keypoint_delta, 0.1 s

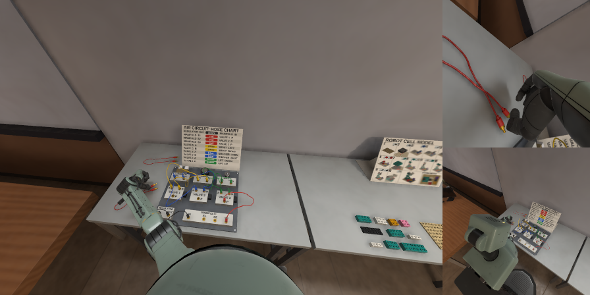R -463 837 538, 28 91 30, -65 -5 76, 11, tips 22 35 129, 24 77 131, 8 52 89, -13 48 80. Base. Head 3 44. Camera 889, 0 70 72, 100 0 0

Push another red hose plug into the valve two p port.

R505502505503501497497500503t500500500i500500500m500500500r500500500 B500500500
